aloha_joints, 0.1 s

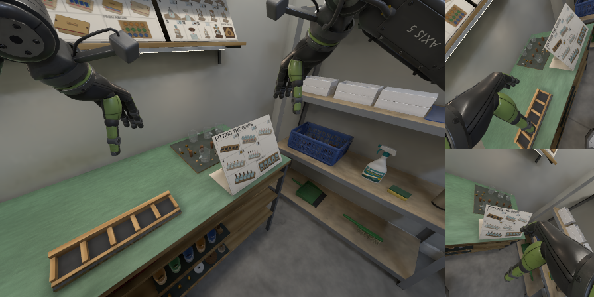R joints 123 40 -80 88 -93 97 -132, 505 -189 505, 0 0 -100, 100 0 0, 96, tips 15 -12 123, 21 106 124, 4 106 125, -13 107 122, -28 104 102. L joints 121 48 -79 109 89 -98 60, 441 186 455, 0 0 -100, -100 0 0, 96, tips 15 12 123, 21 -106 124, 4 -106 125, -13 -107 122, -28 -104 102. Torso joints 444. Base. Head -4 34. Camera 109 -4 632, 83 -5 -56, -6 -100 0
[2.119, 0.842, -1.378, 1.902, 1.549, -1.705, 1.054, 1.00, 0.015, 0.012, 0.123, 0.021, -0.106, 0.124, 0.004, -0.106, 0.125, -0.013, -0.107, 0.122, -0.028, -0.104, 0.102, 2.150, 0.692, -1.402, 1.531, -1.627, 1.696, -2.311, 1.00, 0.015, -0.012, 0.123, 0.021, 0.106, 0.124, 0.004, 0.106, 0.125, -0.013, 0.107, 0.122, -0.028, 0.104, 0.102, 0.444, 0.000, 0.000, 0.000, -0.063, 0.589]

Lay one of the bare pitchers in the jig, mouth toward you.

[2.118, 0.841, -1.379, 1.899, 1.548, -1.705, 1.052, 1.00, 0.015, 0.012, 0.123, 0.021, -0.106, 0.124, 0.004, -0.106, 0.125, -0.013, -0.107, 0.122, -0.028, -0.104, 0.102, 2.150, 0.691, -1.402, 1.527, -1.627, 1.695, -2.313, 1.00, 0.015, -0.012, 0.123, 0.021, 0.106, 0.124, 0.004, 0.106, 0.125, -0.013, 0.107, 0.122, -0.028, 0.104, 0.102, 0.444, 0.033, -0.005, -0.040, -0.063, 0.589]
